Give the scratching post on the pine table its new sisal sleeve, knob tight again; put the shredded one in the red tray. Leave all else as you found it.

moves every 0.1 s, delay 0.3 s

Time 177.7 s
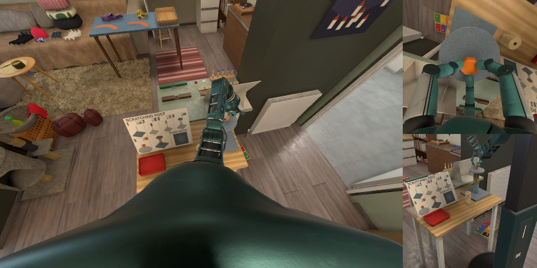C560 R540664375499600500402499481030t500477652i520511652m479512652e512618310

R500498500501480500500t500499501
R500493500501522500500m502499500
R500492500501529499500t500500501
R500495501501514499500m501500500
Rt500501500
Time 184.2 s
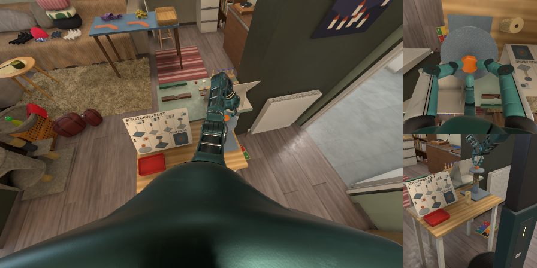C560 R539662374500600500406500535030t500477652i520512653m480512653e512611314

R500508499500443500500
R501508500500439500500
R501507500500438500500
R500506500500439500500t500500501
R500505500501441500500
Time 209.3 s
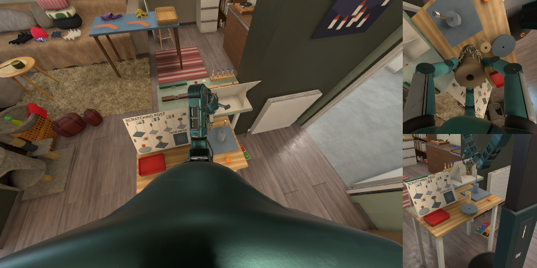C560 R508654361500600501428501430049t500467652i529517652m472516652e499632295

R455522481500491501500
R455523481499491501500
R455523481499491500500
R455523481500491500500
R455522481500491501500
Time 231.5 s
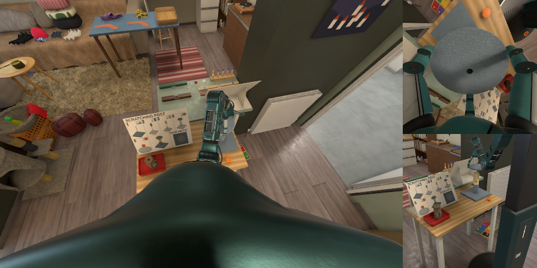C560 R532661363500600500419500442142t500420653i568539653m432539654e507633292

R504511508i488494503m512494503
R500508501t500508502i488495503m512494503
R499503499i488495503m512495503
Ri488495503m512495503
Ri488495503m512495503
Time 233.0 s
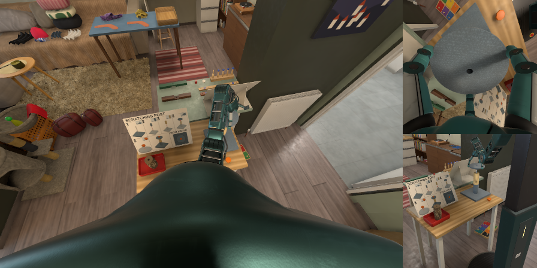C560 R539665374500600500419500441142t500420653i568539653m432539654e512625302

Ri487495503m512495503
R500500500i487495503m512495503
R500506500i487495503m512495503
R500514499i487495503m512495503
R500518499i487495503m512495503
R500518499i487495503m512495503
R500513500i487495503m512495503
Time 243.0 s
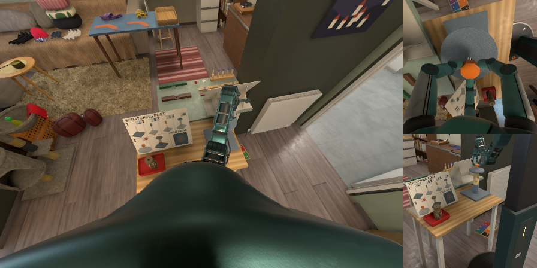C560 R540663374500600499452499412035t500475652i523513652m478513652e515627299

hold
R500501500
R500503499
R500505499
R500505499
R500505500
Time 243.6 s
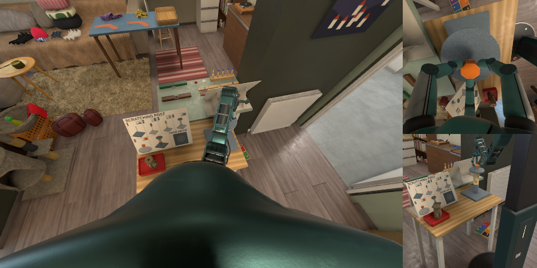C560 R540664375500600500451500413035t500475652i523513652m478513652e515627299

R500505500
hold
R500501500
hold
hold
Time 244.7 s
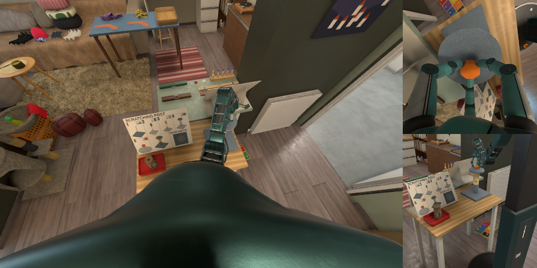C560 R540667374500600500425500434035t500474652i523513652m478513652e513627300

R499501500499545499500
R499501501499545499500
R500501501500544500500
R500501501500542500500
R500500501500527500500
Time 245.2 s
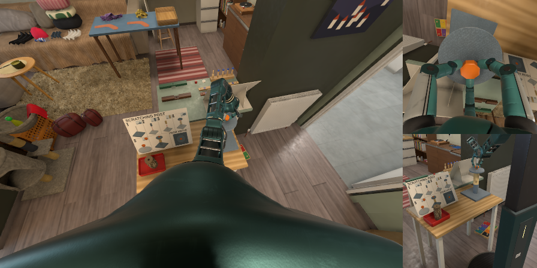C560 R540667374500600500401500513035t500474652i523513652m478513652e511616310

R500500501500510500500
hold
hold
Rt500506498i491495496m509495496
Rt500502500i497498499m503498499
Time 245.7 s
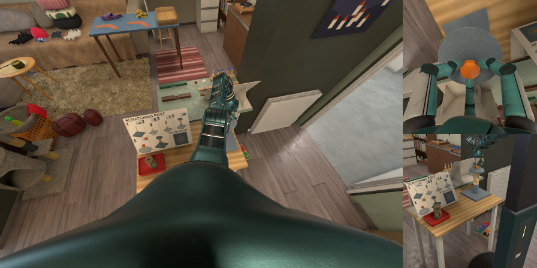C560 R540667374500600500419500559035t500474652i523513652m478513652e513601320

R500496501t500499500i501500500m499500500
R499492501t500499500
R499488501t500498500i501501500m499501500
R499486500i501501500m498501500
R500491499t500498499i503501500m497502500
Rm496502500
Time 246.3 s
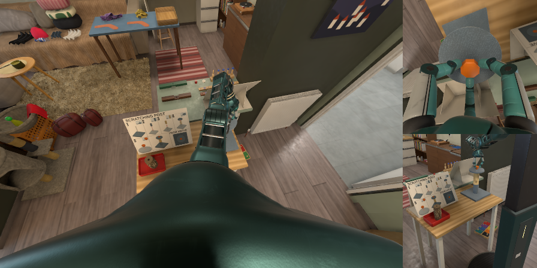C560 R540666374500600500419500558039t500472653i524514653m477513652e513602320

Rt500498500
Rt500498501
R500500500500497500500t500501501i497498500m503498500
R500499501500479501500t500504500i495497500m504497500
R500499500500459501500t500505500
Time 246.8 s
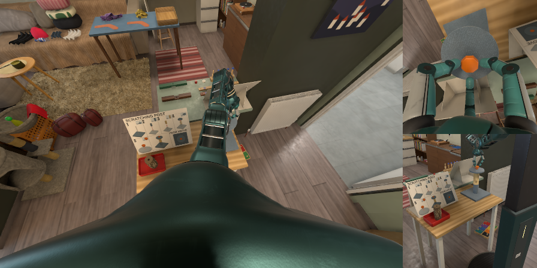C560 R540662374500600500419500558045t500470652i527515653m473515652e513602320

R500499499500447500500t500505500i495497500m504497500
R500499499500443499500t500501499i498499499m502499499
R500500499500442500500t500505499i494496498m507496498
R501501499501443500500t500501500i499500500m501500500
R501500500501461500500t500503499i496498499m503498499
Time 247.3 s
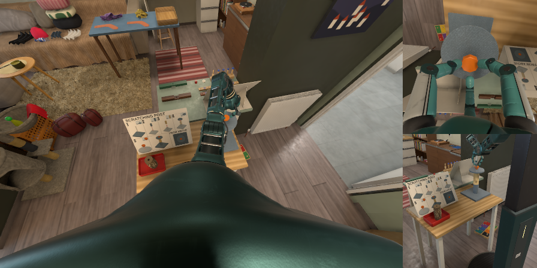C560 R540662375499600500401499511036t500474653i522513653m477513652e511614312

R501500500501484499500t500499501i502501501m499501501
Rt500501500i498499500m502499500
Rt500504499i495497498m506497498
Rt500501500i501501500m499500500
Rt500499501m498501501
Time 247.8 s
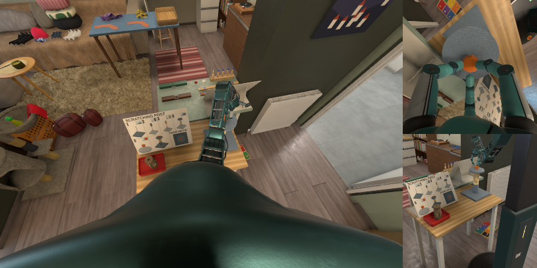C560 R540661375500600500422500437028t500477652i518511652m481511651e512625302

R500501499500492501500
R500506498499471501500i502501501
R500509499500470500500
R500509499500505500500
R499508499500540500500
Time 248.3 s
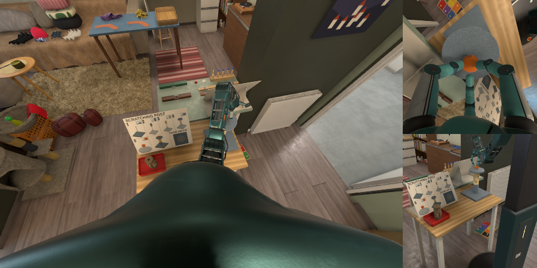C560 R540662375500600500425500434028t500477653i519511652m481511652e513625302

R499508500499556500500
R499508501499560500500i501500501
R499508501499561500500m499500501
R499507500499560500500
R500505500499556500500t500500499
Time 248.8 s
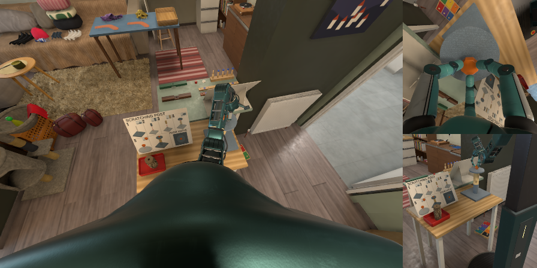C560 R540664375499600501412500453030t500476653i520511652m480511652e512623305

R500503501498544499500
R500498501498509499500
R500493500499475500500t500501500
R500493499500455500500
R500495498501446500500
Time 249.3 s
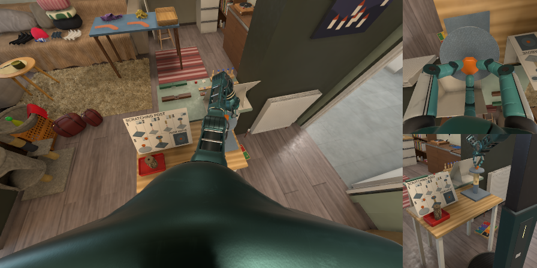C560 R539664375500600501413499549030t500476652i520512652m480511652e513606318

R500499497500442500500
R501500498500440499500
R501504500501441499500
R501508501501444500500
R501510500500473500500
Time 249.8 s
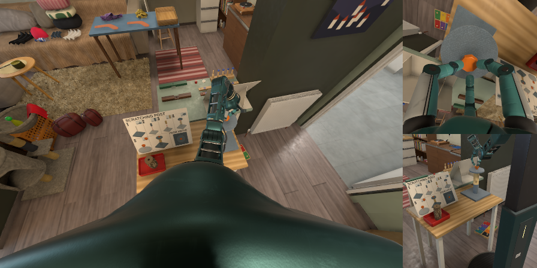C560 R539661374499600500404499473030t500477652i521512653m480512653e511620307

R501509499500517500500
R499508499500548501500
R498508500499559501500m501499499
R498508501499561500500
R498508501499561500500
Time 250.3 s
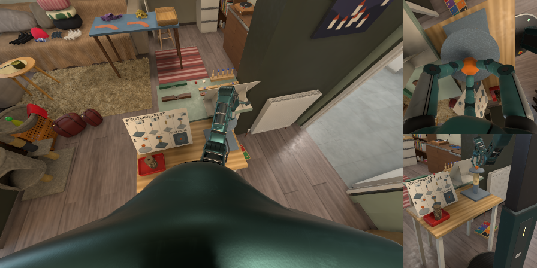C560 R540664375500600500434501425030t500477652i520511652m479512653e513626301

R499506501499559500500t500499501m502499500
R499505501499556499500
R499501501498535499500t500502500i498499500m504498499
R500497501499498499500t500505498i494497498m507496497
R500493500499468500500
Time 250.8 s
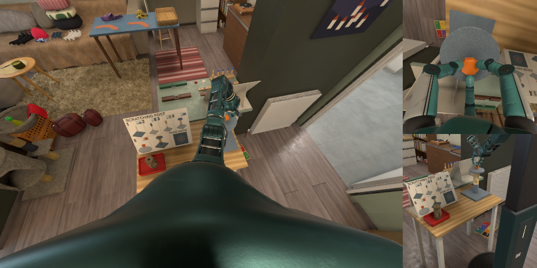C560 R540664375499600501403499522030t500477652i520512652m479512652e512613314

R500493498500452500500
R500495498500445499500t500497501i503501501m495503502
R501499497500441499500
R501501499500441500500
R501506500500442500500
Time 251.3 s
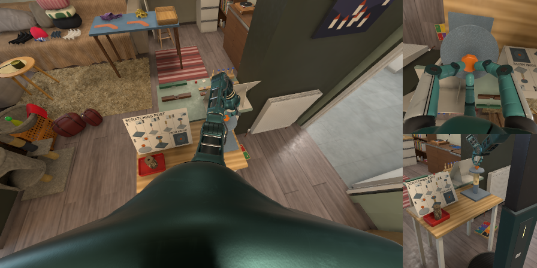C560 R539662374499600500400499510019t500481651i515509650m486508650e511615311

R501509501501449500500
R500510500501486500500
R500508499500528500500
R499508499499552501500
R499508500499560500500m500500501
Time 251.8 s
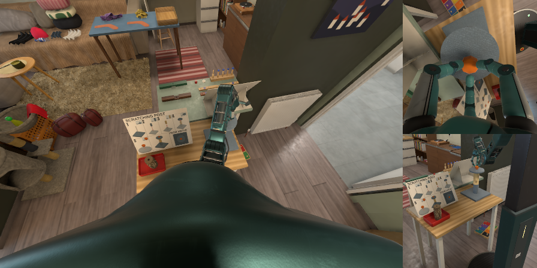C560 R539663374500600500442500419030t500477652i520512652m480512652e514627299

R500507501499562500500i500500501
R500507500498561500500
R500505500498558500500m499501502
R501504500498553499500
R501500499498524499500
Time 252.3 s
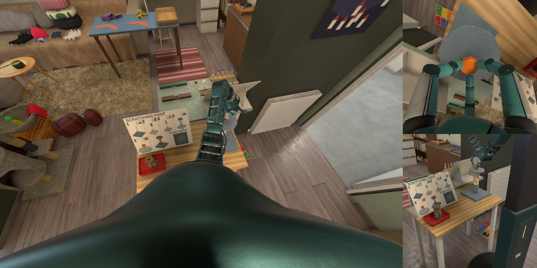C560 R540664375499600502401499487030t500476652i520512652m481511651e512619308

R501495499498487499500m498501502
R500492499499462500500t500502500
R500494498499449500500t500501500
R500498497500443500500m501500499
R500500498500441500500t500499500
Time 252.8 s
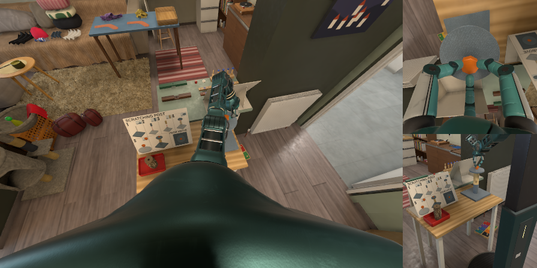C560 R539663374500600501408499539031t500476652i521512653m480512653e512609316

R501501499500441499500
R501506500500443499500
R501510500501458500500
R501510499501499500500
R500508498500538501500
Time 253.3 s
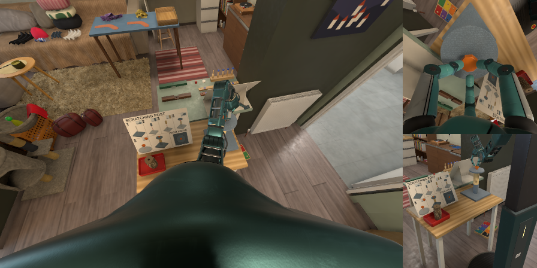C560 R539662374500600500419499441030t500477652i520512653m480512653e512624303

R499508500499556501500
R500508501498561500500
R500507500498561500500t500501500
R500506500498560499500i499500499
R500505500498557499500
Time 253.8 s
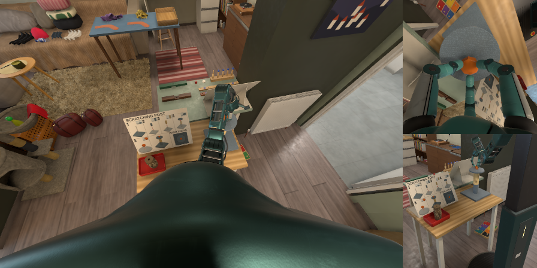C560 R540664375499600501413500451030t500476653i520512653m480511652e512624304

R500502499498547500500
R500498499499513500500m499500501
R500493499499478499500t500501500
R499492498499470499500
R500494497499484499500
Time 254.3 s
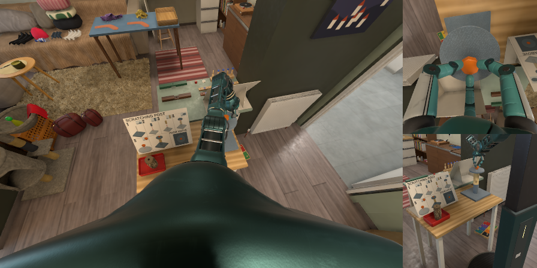C560 R540664375499600501412499548031t500476652i521512652m480512652e513606318

R500498498i500500501
hold
hold
hold
R500500501500475501500
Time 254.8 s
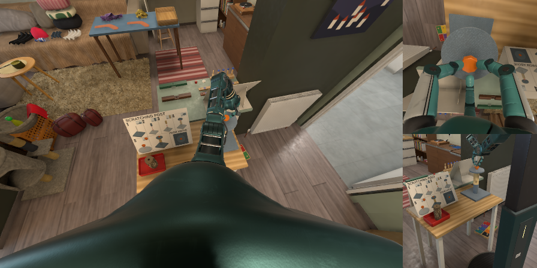C560 R540661374500600500402500521030t500477652i520512652m479512653e512613314

R499500501500451501500
R500500499501441500500
R501501499501440500500
R501505499501442500500
R501509500501452500500
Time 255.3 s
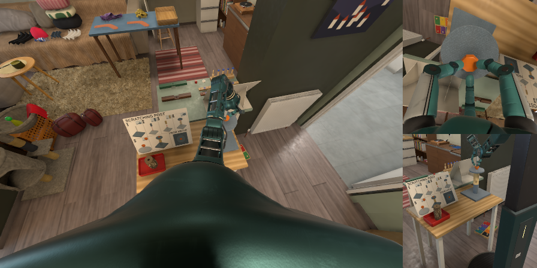C560 R539662374499600499401499486030t500477652i520512653m479512653e511618309

R501510500501490500500
R500509500500532500500
R499508500499554500500t500499500
R498508500499560500500m501499499
R498507501499561500500
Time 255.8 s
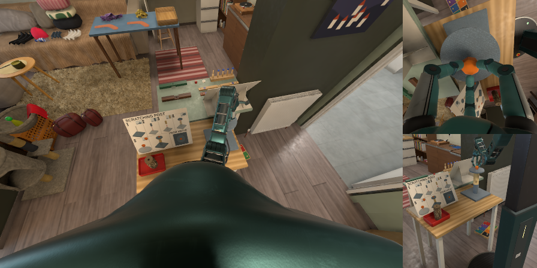C560 R540664375500600500440500420030t500477652i520512653m479512653e513627300

R499507501499561500500
R499505501499556500500m501499500
R499504501499551499500
R499500501499523499500
R499495501499487499500t500500501
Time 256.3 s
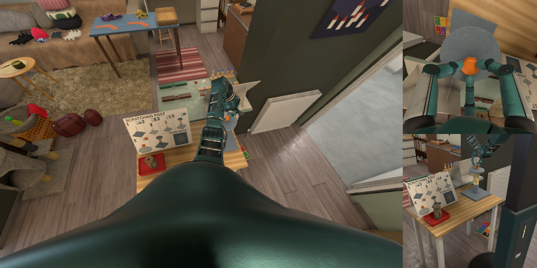C560 R540664375499600501401499511031t500477652i520512652m479512652e511615313

R499492500500463500500
R500494499500451500500
R501497497500444499500
R501499498500441500500
R501501499500441500500
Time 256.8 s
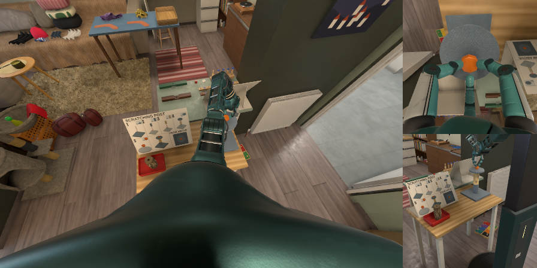C560 R539662374499600500403499525030t500476653i520512653m480511652e512611314

R501506500501442500500
R501510500501454500500
R500510500501495500500
R499510499500535500500
R498510500499554501500
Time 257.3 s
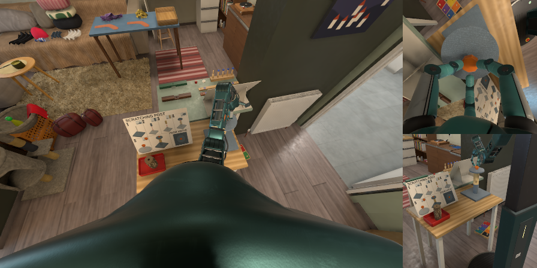C560 R539663375500600499431499427030t500477653i520512653m480511652e513626301

R498509501499560501500i503502502
R498509501499562500500i504502502m499500500
R498509502499561500500i504503503
R499507501499556500500i505503504
R499505501499549499500t500500499
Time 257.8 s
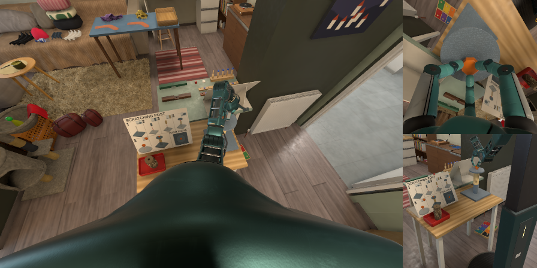C560 R540664375499600501405499469028t500477653i518510651m480511652e512621307

R499501501499520499500i507504505
R499496501499484499500t500501499
R499494499499462499500i507504504
R499495498500450499500
R500497497500443500500i498499498
